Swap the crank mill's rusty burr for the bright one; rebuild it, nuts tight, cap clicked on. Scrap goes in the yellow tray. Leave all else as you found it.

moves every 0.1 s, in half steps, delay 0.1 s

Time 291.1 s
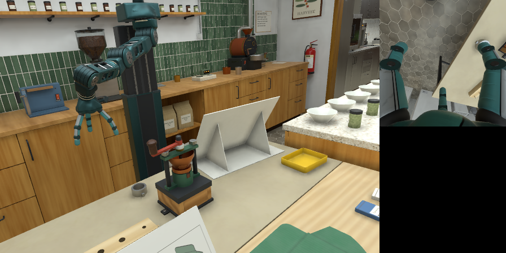C519 R402578480500600500556500417148t500416653i573542653m427542653e426510529

hold
R500494500e500496500
R500482500e500482500
R500466500e500466500
R500452500e499464502
R501446503e500456500
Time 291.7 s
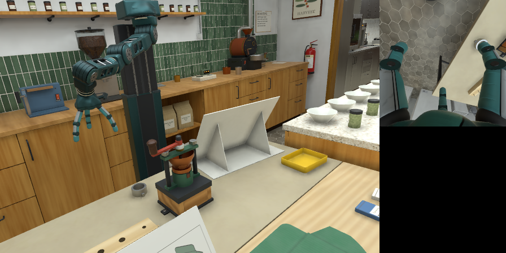C519 R402571480500600500556500417148t500416653i573542653m427542653e426504529

R501450503e500452500
R500450500e500448500
R500454500e500452500
R500452500e500452500
R499458502e499460502
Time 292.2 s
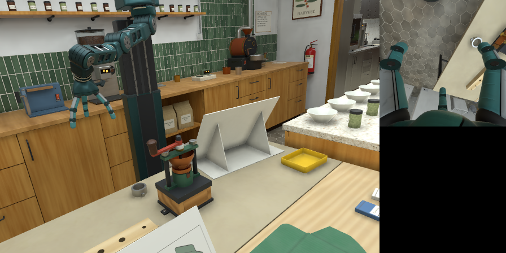C519 R402557480500600500556500417148t500416653i573542653m427542653e426492529

R499472502e500462500
R501490503e501480498
hold
hold
hold
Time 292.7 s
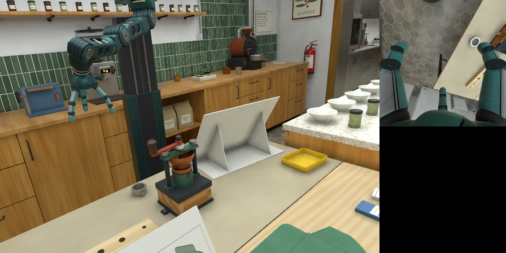C519 R402555480500600500556500417148t500416653i573542653m427542653e426487529

hold
B501500499
B508500493
B519500482
B532499470
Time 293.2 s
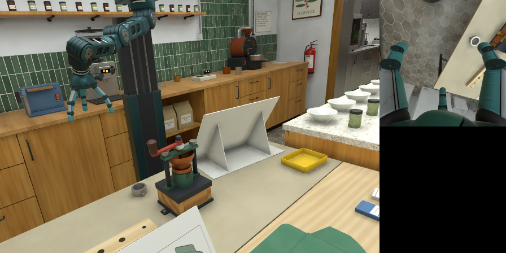C519 R400554478500600499553499415148t500416653i573542653m427542653e426487527

R501504492 B543498460
B552498452
B560497446
B565497440
B569496436
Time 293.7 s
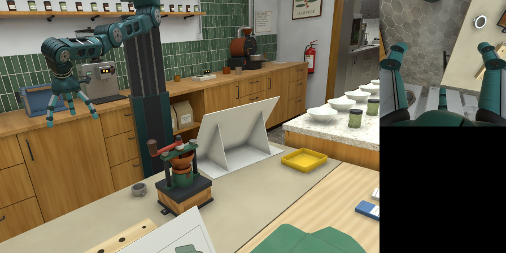C519 R387555461500600500536500407148t500416653i573542653m427542653e421487506

R498500500 B569496436
B568496438
B564496443
B557497448
B548498456
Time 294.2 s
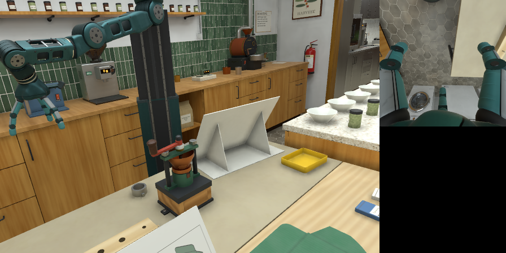C519 R368555444500600500516500401148t500416653i573542653m427542653e411487481

B539498465
B528499474
B515499487
R504498502
hold
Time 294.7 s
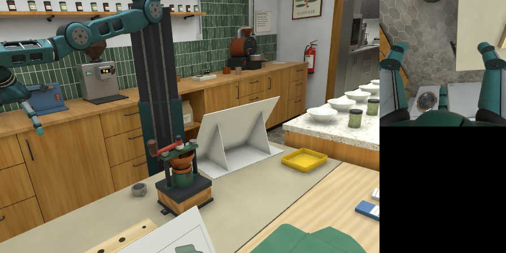C519 R362555440500600500510500400148t500416653i573542653m427542653e406487473

hold
hold
hold
hold
hold
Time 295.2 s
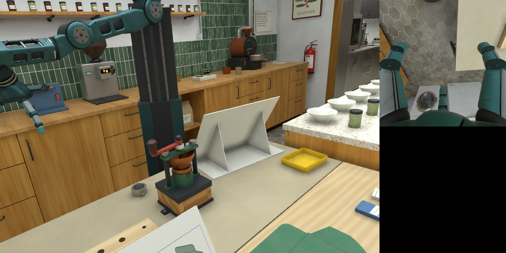C519 R362555441500600500510500400148t500416653i573542653m427542653e406486473

R500498502
hold
hold
hold
hold
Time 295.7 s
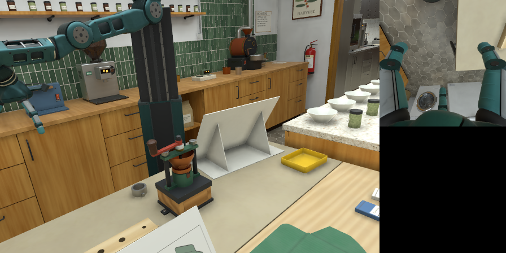C519 R362555441500600500510500400148t500416653i573542653m427542653e406486473

hold
hold
hold
hold
hold
hold
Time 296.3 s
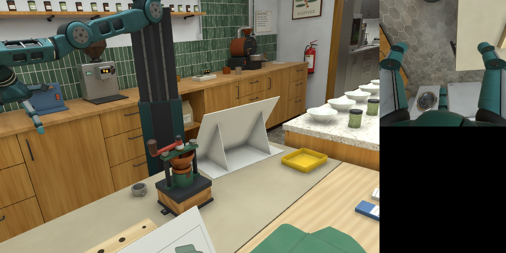C519 R362555441500600500510500400148t500416653i573542653m427542653e406486473

hold
R503492488496496500500t500503500i498499500m502499500
R505480471492490501500t500508500i493496500m507496500
R514470448488482501500t500512500i490494500m510494500
R526462429484474500500t500510500i490495500m510495500
R541460415482464498500t500508500i491495500m509495500
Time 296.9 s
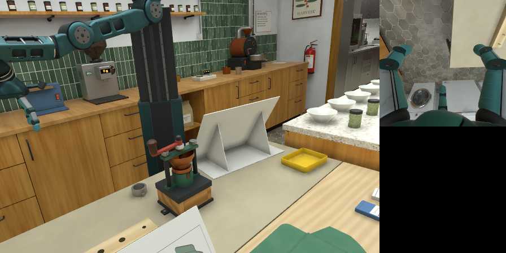C519 R366548429501600490524491403126t500429653i562536653m438536653e409486470

R551462412482460498500t500505500i491495500m509495500
R559464411482456500500t500505500i491495500m509495500
R567466416482454500500t500506500i491495500m509495500
R576470421482452498500t500507500i491495500m509495500
R582474427484450498500t500508500i490494500m510494500
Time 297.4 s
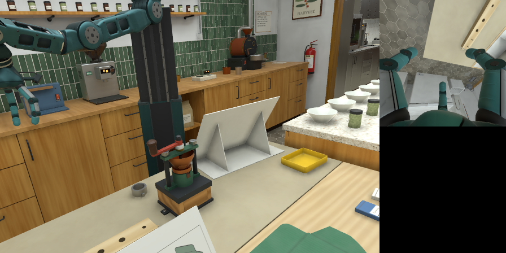C519 R383539407509597477560476423099t500438653i548528653m452528653e419489464

R589478434486448500500t500508500i490494500m510494500
R594482441488448499500t500508500i490494500m510494500
R601486451488446499500t500508500i490494500m510494500
R604490458488446501500t500508500i489494500m511494500
R607496470490444501500t500510500i489494500m511494500
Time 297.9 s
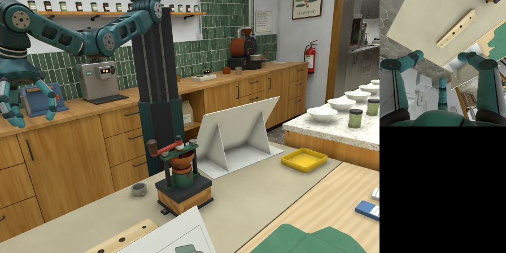C519 R405536394519595474586471458071t500449653i535520653m465520653e432496461

R610500478492442503500t500512500i489494500m511494500
R613504487492442503500t500512500i490494500m511494500
R612508496494442505500t500513500i495497500m505497500
R612514508494442505500t500513499i496497499m504497499
R610518516497442506500t500504499i497498499m503498499
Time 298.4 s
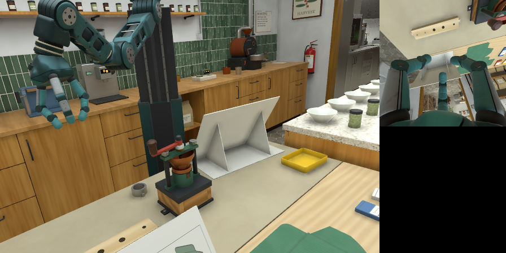C519 R434537392528594481596473508040t500468653i523513653m477513653e447508462

R610522526497442508500t500509497i485492494m514492494
R606522535497440508500t500502500i499499500m501500500
R602526545497438508500t500503501
R596528552497440510500t500501502
R591530560499440512500t500510496i488493494m513493494
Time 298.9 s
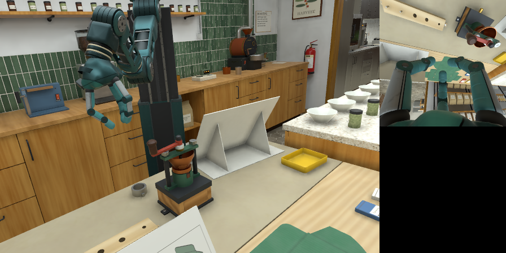C519 R461543402526596493580482557031t500474653i520511652m480512652e460522471

R586530569500440514500t500502500i501501500m499501500
R581530576498438514500i503502501m497502501
R575528582498436514500
R566526587496436517500
R558526588496438517500t500499500
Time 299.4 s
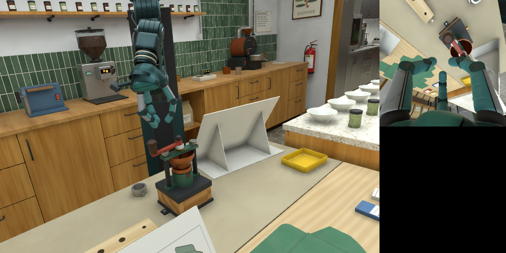C519 R483551424511599502534495594031t500476652i520512652m479512652e471535487

R547522583496442517500
R534516575496450515500
R524510558497462510500
R514506539499474506500
R506502519498486504500
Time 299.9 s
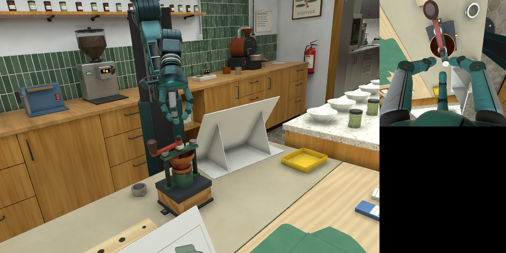C519 R489554439501600500501500600031t500476652i521512652m479512652e473543501

hold
hold
hold
hold
R499512494
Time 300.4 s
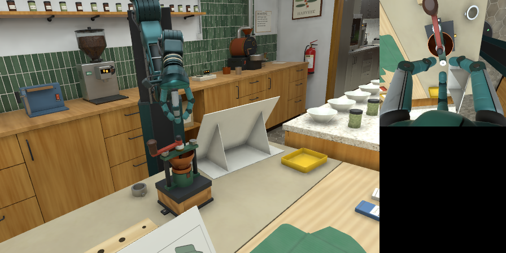C519 R490555440500600500498500600031t500476652i521512652m479512652e473543502

R497528488
R494546485502500500500
R496556486
R497554492
R498544496
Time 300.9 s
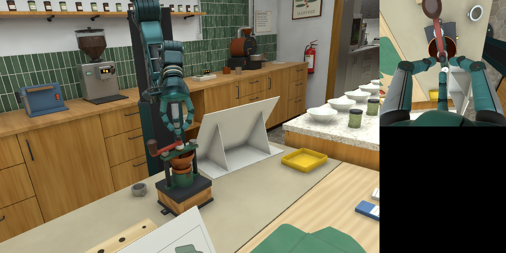C519 R489565437500600501498499600031t500476652i521512652m479512652e471545506

R500532500
R500522500
R500512502
R500504500
hold
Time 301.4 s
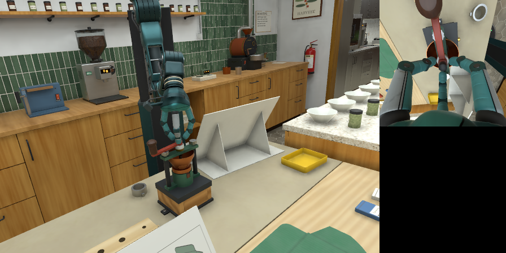C519 R489571437500600501498499600031t500476652i521512652m479512652e470546508

hold
Rt500502500i498499500m502499500
Rt500505500i496498500m504498500
hold
Rt500505500i496498500m504498500
Rt500505500i496498500m504498500
Rt500505500i496498500m504498500
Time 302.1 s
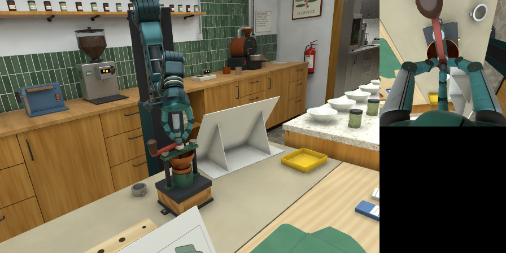C519 R489571437500600500498500600018t500483652i516509652m484509652e470546508

Rt500505500i496498500m504498500
Rt500499500i499500500m504498500
Rt500499500m504498500
Rt500507497i491495496m508496496
Rt500519491i478487486m521488486
Rt500524487i472484480m526485480
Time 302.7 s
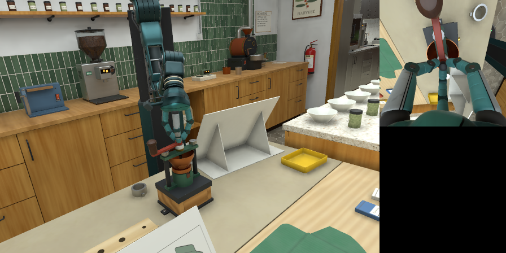C519 R489571437500600501498499600012t500486652i514508652m488507652e470546508

hold
R500496500
R500490500
R500486500i473485480
R500482500t500523485i469483476m529484477
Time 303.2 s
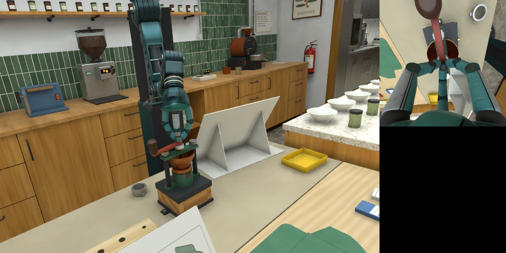C519 R489569437500600500498500600011t500487652i513508652m489507652e470546508

R500480502t500522486i470484478m528485478
R496478502t500520488i473485481m525486481
R487480509500506500500i472485480m526486481
R472488519500514500500i472485480m526486481
R456510535500522500500
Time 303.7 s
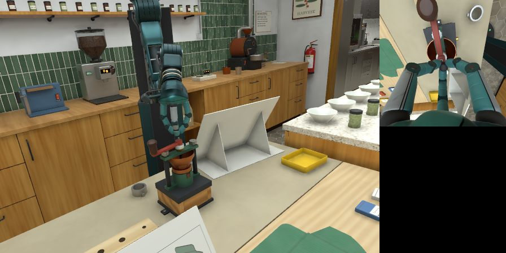C519 R486565439500600500503500600011t500487652i513508652m488507652e470546507

R443532549500530500500i472485480m526486481
R441548553500536500500i472485480m526486481
R445552552502540500500i472486480m526486481
R453554549502540500500i472486480m526487481
R457554549500542502500i472486480m526487481
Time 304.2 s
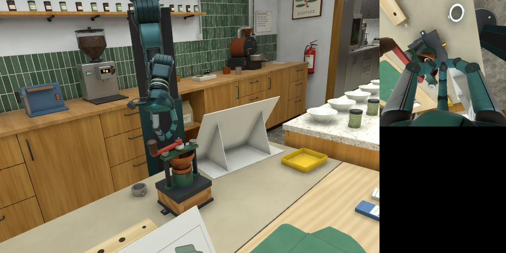C519 R472576451501600501534499594011t500487652i513508652m488507652e464550523

R463554546500542502500i472486480m526487481
R467554546500540502500i472486480m526487481
R469556546500540500500i472486480m526487481
R471556545500540500500i472486480m526487481
R473558543500540500500i472486480m526487481
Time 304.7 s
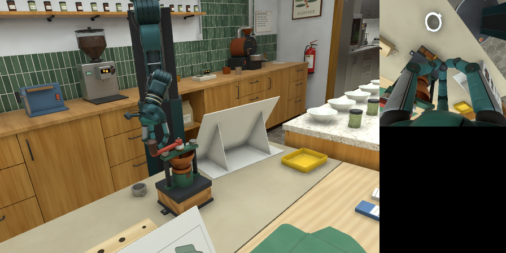C519 R463591464501600500568499573011t500487652i513508652m488507652e460551538

R475560543500540502500i471486480m526487481
R477566545500542502500i471486480m526487481
R479570545500542502500i471486480m526487481
R481576544500540500500i471487480m526487481
R483582542500540500500i471487480m526488481
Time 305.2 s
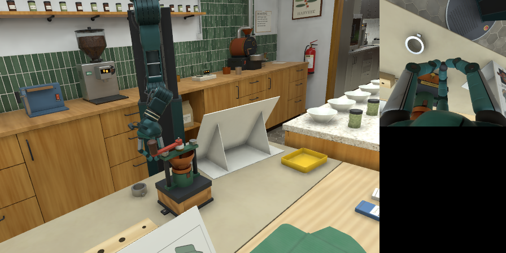C519 R457609476500600500590499544011t500487652i513508652m488507652e458550547

R488588534500536500500i471487480m526488481
R490586523500530500500t500523486i468485476m529486477
R495566513500518500500t500526484i465483473m532484474
R498544504t500528481i462482468m535483470
R502528500i462482468m535483470
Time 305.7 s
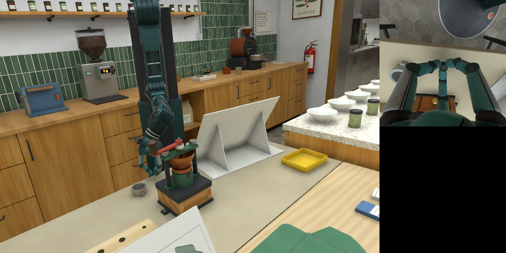C519 R456626480500600500596500528011t500487651i513508652m489507651e458550547

R502520500t500523486i467485476m530486478
R500510500t500520489i471487480m526488482
Ri471487480m526488482
R500500500i470488480m526488482
Rt500520488i470488480m526489482
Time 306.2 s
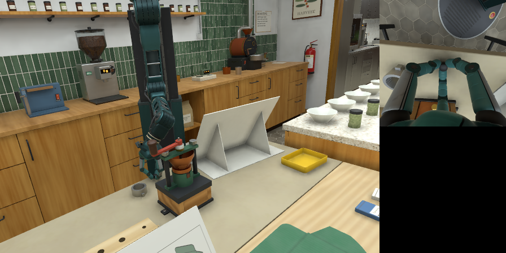C519 R456629480500600500596500528011t500487652i513508652m489507651e458550546

Rt500516491i477490486m521491487
R500500500t500505497i492497496m507497496
R500502500t500499500i501500500m499500500
Rt500499500
R500498500t500499500i501501500m499501500
Rt500498500i502501500m499501500
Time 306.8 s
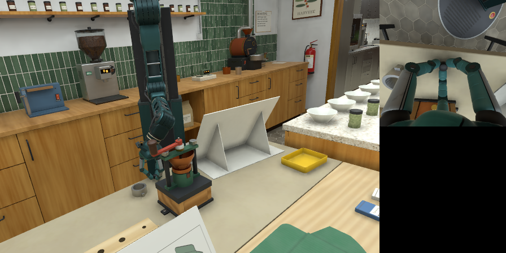C519 R456629480500600500596500528015t500485652i515509652m487508652e458550546

R500496500t500494500i505503500m495503500
R500492500t500489500i508505500m491505500
R500488500t500491500i506504500
R500480500t500495500
R500468498500498500500
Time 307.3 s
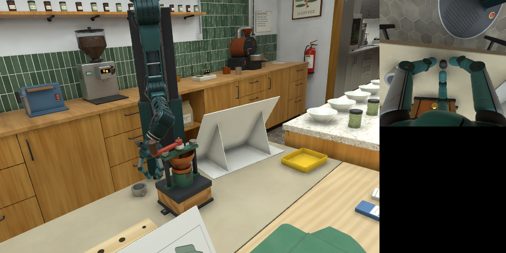C519 R456626480500600500596500528035t500474652i523513652m478513652e458550547

R503442490500488500500
R506418481500474500500
R511410471500466500500
R516414462502462500500
R519422456502458500500
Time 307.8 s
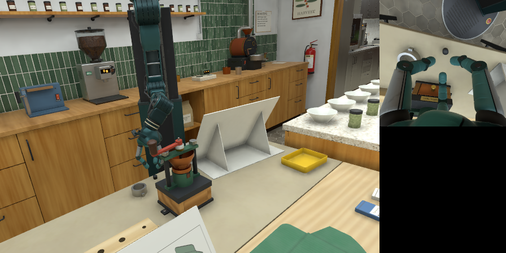C519 R458607475500600500588500548036t500474652i523513652m477513652e458550547

R521430453500458500500
R523436455500460500500
R525438455500460500500
R525442457500460500500
R527444455500460500500
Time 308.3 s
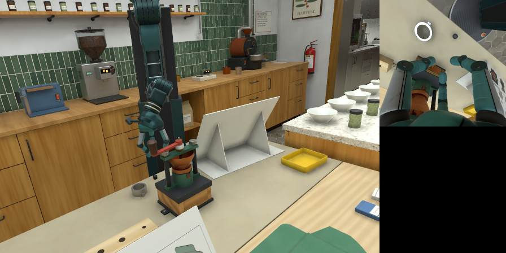C519 R464590463500600501565500576036t500474652i523513652m477513652e460551538

R531446454500460498500
R533446454500460498500
R535448454500460500500
R539448453500460500500
R545448451500458500500
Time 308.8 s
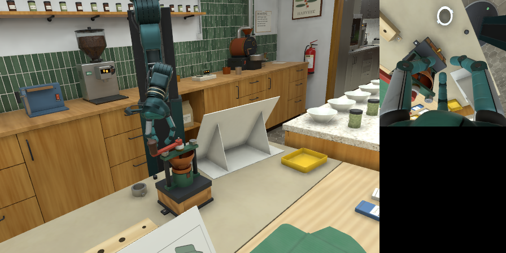C519 R473576451500600501534500594036t500474652i523513652m477513652e464550524

R549448448500460498500
R555452448500462498500
R559458449500466498500
R552478458500474500500
R537500472500482500500
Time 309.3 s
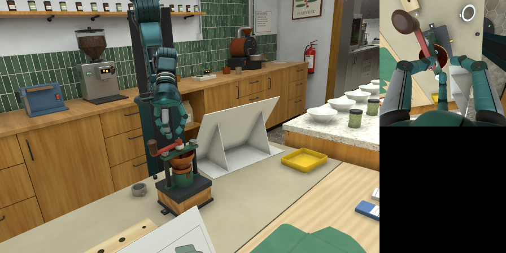C519 R485566439500600501504499600036t500474652i523513652m477513652e470546507

R521526488500490498500
R508538495
R498538500
R498528500
R500516500
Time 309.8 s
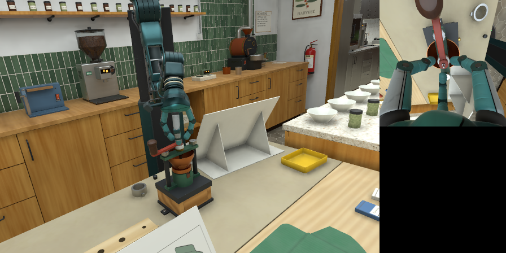C519 R489573437500600501498499600036t500474652i523513652m477513652e470546509

hold
R500500500
hold
Rt500502500i498499500m502499500
Rt500505500i496498500m504498500
hold
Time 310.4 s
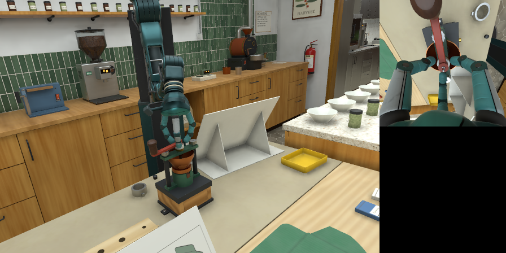C519 R489574437500600501498499600033t500476652i522512652m479512652e469546510

Rt500505500i496498500m504498500
Rt500505500i496498500m504498500
Rt500505500i496498500m504498500
Rt500505500i496497500m504498500
Rt500505500i496497500m504498500
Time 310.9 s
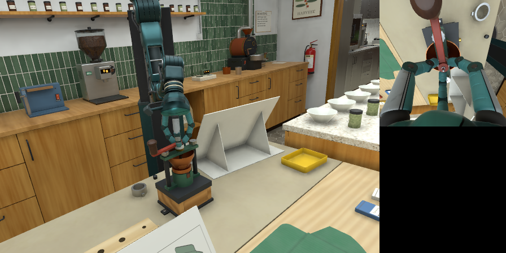C519 R489574437500600501498499600020t500483652i517510653m484509652e469546510

Rt500499500i500500499m502499500
Rt500508496i490494494m510494495
Rt500516491i480488487m519489488
Rt500519490i477487486m522487486
R500498500t500514492i481489489m517490489
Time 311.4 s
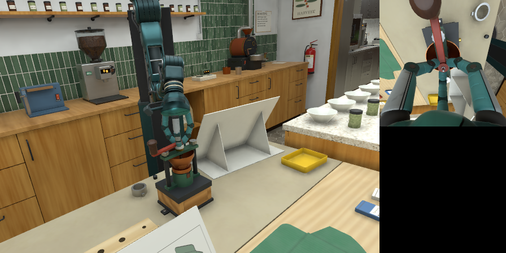C519 R489574437500600501498499600016t500485652i515509652m486508652e469546510

R500488500t500514493
R500476500i481489489m518490489
R500460500
R498450500t500515492i480488488m518490489
R486452504500502500500t500517491i478487487m520489487
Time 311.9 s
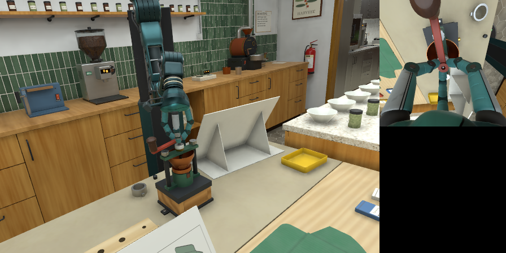C519 R489568437501600500498500600016t500485652i515509652m486508651e470545507

R468464505500506500500t500519490i476486485m522487486
R442490504500510502500t500520489i475485483m524486484
R420518501500514502500
R409546492500518500500
R409566482500520500500i475485483
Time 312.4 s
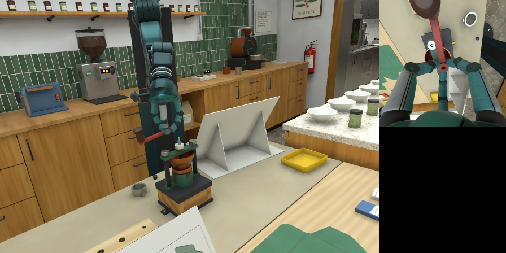C519 R476565437500600500506500600015t500485652i515509652m486508651e465546508

R420578471500522500500
R428586466498524502500
R436590463498524502500
R443594462498524502500
R450596463498524502500
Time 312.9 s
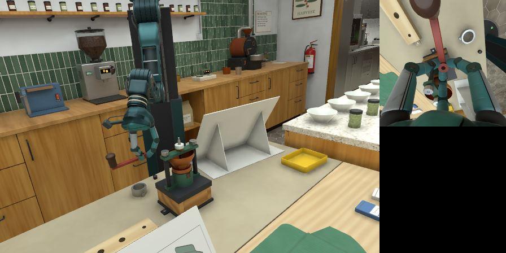C519 R456586430501600501526499596015t500485652i515509652m486508651e460547509

R456602467498524502500
R463606472498522500500
R471608477496520500500
R482604484496516502500
R493592491498512502500
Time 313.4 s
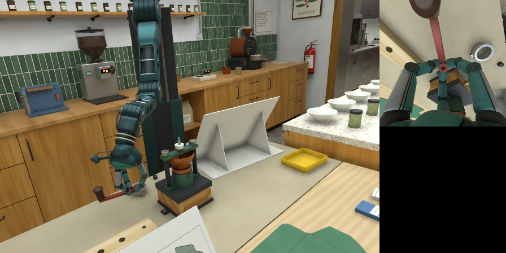C519 R446613422501600501545499589015t500485652i515509652m486508651e458544502

R499568494
R502546498
R502528500
R500520500
R500510500498500500500
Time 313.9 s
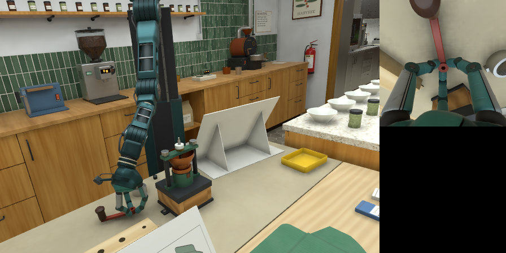C519 R446627422500600501548499588015t500485652i515509652m486508651e458541496

hold
hold
R500502500t500510495i487492493m513493493
Rt500501500i499500500m501500500
Rt500499500i501500500m499500500
